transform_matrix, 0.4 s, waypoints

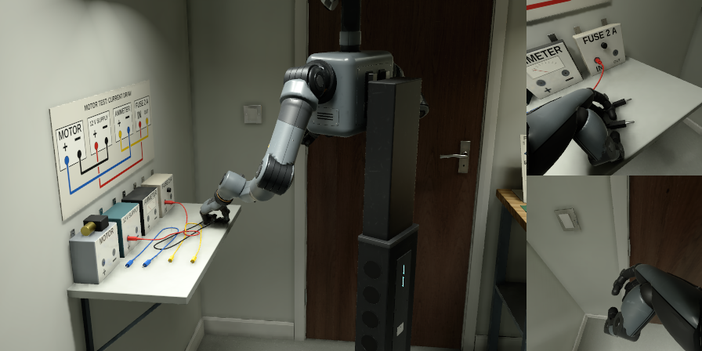R 471 -297 1113, 55 33 -76, 37 -92 -14, 11, tips 18 27 108, 26 65 109, 6 44 75, -13 40 67. L 460 200 918, 9 -37 -93, -93 -36 5, 11, tips 17 -27 107, 26 -65 109, 6 -44 75, -13 -40 67. Base. Camera -852 1542 1611, 61 -75 -27, -78 -63 -1
right matrix: 0.748 0.366 0.553 0.471 0.203 -0.920 0.334 -0.297 0.632 -0.138 -0.763 1.113; gripper: 0.011; thumb: 0.018 0.027 0.108; index: 0.026 0.065 0.109; middle: 0.006 0.044 0.075; ring: -0.013 0.040 0.067
left matrix: 0.353 -0.931 0.092 0.460 -0.857 -0.361 -0.367 0.200 0.375 0.051 -0.926 0.918; gripper: 0.011; thumb: 0.017 -0.027 0.107; index: 0.026 -0.065 0.109; middle: 0.006 -0.044 0.075; ring: -0.013 -0.040 0.067
base: 0.000 0.000 0.000

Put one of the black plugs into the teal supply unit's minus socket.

right matrix: 0.745 0.369 0.556 0.472 0.204 -0.919 0.337 -0.297 0.635 -0.138 -0.760 1.112; thumb: 0.017 0.027 0.108; index: 0.025 0.066 0.109
left matrix: 0.346 -0.934 0.088 0.461 -0.860 -0.354 -0.367 0.200 0.374 0.051 -0.926 0.917; gripper: 0.002; thumb: 0.017 -0.032 0.108; index: 0.025 -0.056 0.109; middle: 0.006 -0.044 0.076; ring: -0.013 -0.040 0.066
base: 0.000 0.000 -0.001
